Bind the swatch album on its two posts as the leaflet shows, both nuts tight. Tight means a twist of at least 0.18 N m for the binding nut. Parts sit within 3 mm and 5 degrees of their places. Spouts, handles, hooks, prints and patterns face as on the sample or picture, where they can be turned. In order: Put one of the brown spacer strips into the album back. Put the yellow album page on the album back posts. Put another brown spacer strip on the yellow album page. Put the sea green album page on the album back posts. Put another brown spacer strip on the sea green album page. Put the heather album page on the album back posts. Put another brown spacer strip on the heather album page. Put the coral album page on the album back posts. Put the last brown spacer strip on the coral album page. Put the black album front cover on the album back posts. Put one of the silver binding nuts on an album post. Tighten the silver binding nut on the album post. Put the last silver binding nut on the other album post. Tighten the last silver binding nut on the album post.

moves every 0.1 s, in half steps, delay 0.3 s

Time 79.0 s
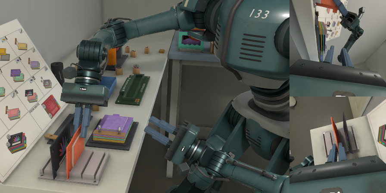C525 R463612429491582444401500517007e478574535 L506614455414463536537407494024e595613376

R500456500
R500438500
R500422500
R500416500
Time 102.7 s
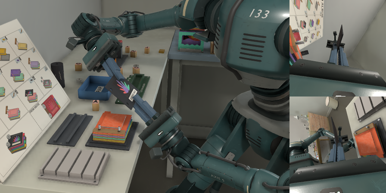C525 R487588463552553433436576511001e491574567 L496595455431435532564425485003e583614383

hold
hold
hold
hold
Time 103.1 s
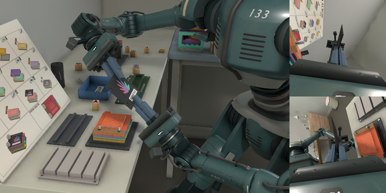C525 R487588463552553433436576511013e491574567 L496595455431435532564425485001e583614383

R499500502 L501500498
R493494509 L505504497
R487486517 L512510495
R478480527501500502500 L519518493
R475480530501500504500 L519520491501500498500
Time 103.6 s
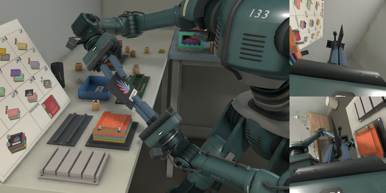C525 R487588464552553433436576511023e491574567 L496595455431435532564425485001e583614383

R481490517501500511500 L511518497500500494500
R489506501504500516500 L502512507497500489500
R495520488506498523500 L490514512495500480500e507500496
R496526484504498528500 L485516517494498471500e511502499
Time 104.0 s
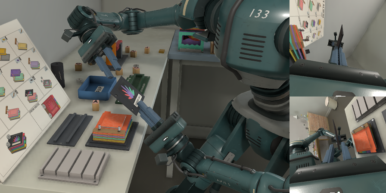C525 R482584469550554433435575511023e492571569 L500599454430436532563424485001e586614382

R497526482504500530500 L483518522493498467500e517508505
R496526484506500531500 L483520524491500464500e523516515
R495526482506500531500 L483522524491500464500e525520522
R495526482504500530500 L483520524493500465500
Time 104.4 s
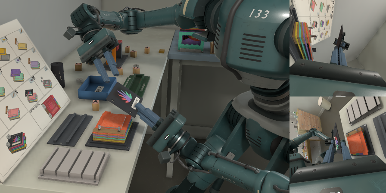C525 R481588467540565435422561513023e491571568 L497602457420450534550414489001e588615381

R496528484504500530500 L485518525493500465500
R496526484506500529540 L488516521493500467500e495508517
R496526484506500529540 L489516518494500471500
R495524482504500530540 L487518515493500475500
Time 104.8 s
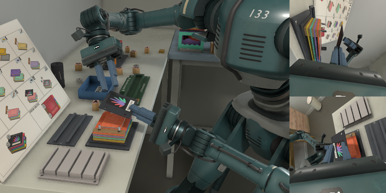C525 R480594463524574438410541515023e490571567 L493606462410475536525403494001e593619386

R494524484504500530540 L490518512495500482500
R494522484506500531540 L496518507497500489500
R496520484505500526540 L499518502
R497516489503500520534 L500514500
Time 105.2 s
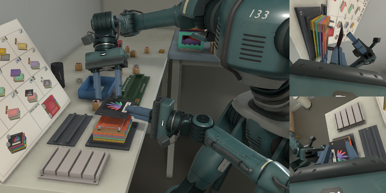C525 R479599459507580441403520516052e489572564 L491610466407496537504400499001e589618386

R498510493502500513500
R499506496502500509500 L500502500
hold
hold
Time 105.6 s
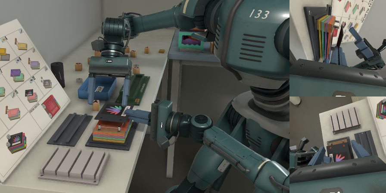C525 R478603456492582443401502517088e487574561 L491613467407499537501400500001e587618386

hold
L499502496501498498500
L497502489
L497504482498498499500
L495504480498496499500
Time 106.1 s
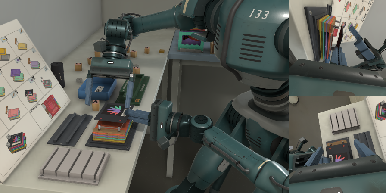C525 R478604456490582443401500517100e487575560 L491613467407499537501400500001e588618386

L496502484
L498502491
L499504496
L501508498
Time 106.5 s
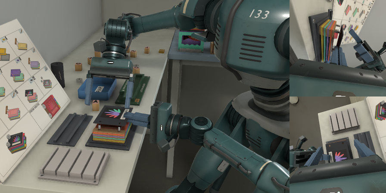C525 R478604456490582443401500517100e487575560 L490614463406500535500400501001e588617385

L500508500501500498500
L500506500500500494500
L498504499498500491500
L498504499499500489500
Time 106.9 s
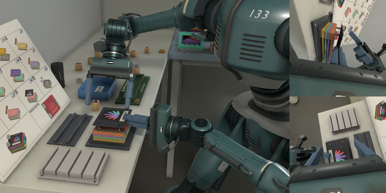C525 R478604456490582443401500517100e487575560 L490615462406500535500400501001e589617385

L500504500499500489500
L500502500498500493500
hold
hold
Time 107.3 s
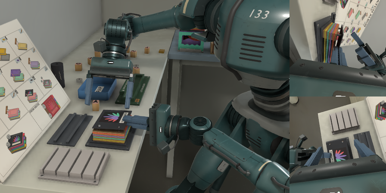C525 R478604456490582443401500517100e487575560 L489616462407506535494400501001e587616383

R500500500500500500460 L500500500500500500510
R500500500500500500460 L500500500500500500508
R500500500500500500460
R500500500500500500460
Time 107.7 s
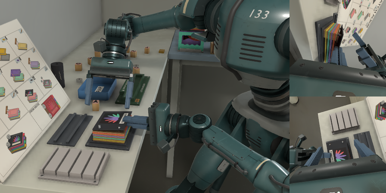C525 R478604456490582443401500517100e487575560 L490617462407509535491400502001e585614382

R500500500500500500463
hold
hold
hold
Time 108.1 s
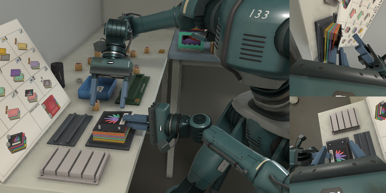C525 R478604456490582443401500517067e487575560 L490617462407509535491400502009e585614382

hold
hold
hold
L504500501
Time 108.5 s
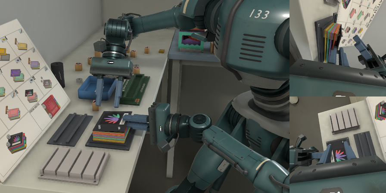C525 R478604456490582443401500517039e487575560 L490617462407509535491400502009e585614382

L512500503
L523498508
L529498515
L529498515
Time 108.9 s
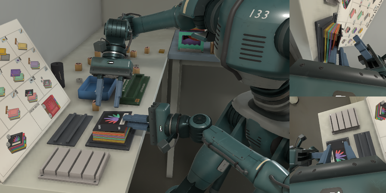C525 R478604456490582443401500517039e487575560 L490617462407509535491400502009e585614382

L527498508502500501515
L529496494501500504500
L533492478502500509500
L544486456503500518500
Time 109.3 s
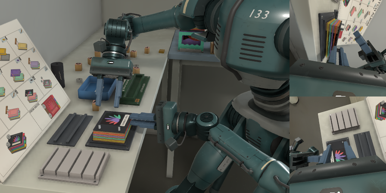C525 R478604456490582443401500517039e487575560 L495616465407510535491400502009e588616382

L557482439504502522500
L565480431503502526500
L568480428504500528500e591458457
L571482425504500528500e565438439
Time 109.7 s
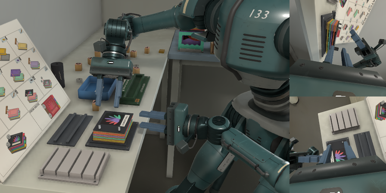C525 R478604456490582443401500517039e487575560 L503614460406502535498400500024e599616380

L570476422504502528500
L566476427504502528500
L559478438505502526500
L542486454505500518500
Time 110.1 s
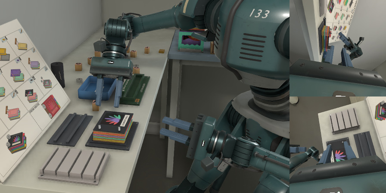C525 R478604456490582443401500517039e487574561 L517610444408483535518402498024e618607370

L525490470503500511500
L513494485
hold
hold
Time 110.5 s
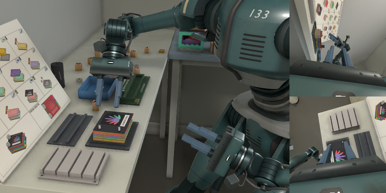C525 R478604456490582443401500517039e487575561 L530606431413466535534406494024e625594361

hold
B500500496
B500502485
B499504469
B499507453
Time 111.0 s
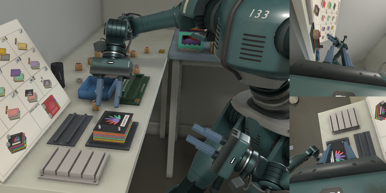C525 R478604456490582443401500517039e487575560 L531605429414464535536407494024e626593360

B500508441
B500509435
B500509434
B500509439
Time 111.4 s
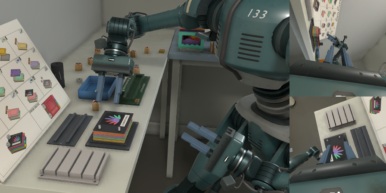C525 R477604464485582445403500525039e495575568 L528605433417464542536407491024e616593356

B500507450
B500505464
B500502481
hold
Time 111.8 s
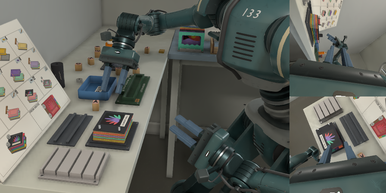C525 R478604482475582448410500543039e516574581 L522605442427464557533407484024e594593350

hold
hold
hold
R499500502
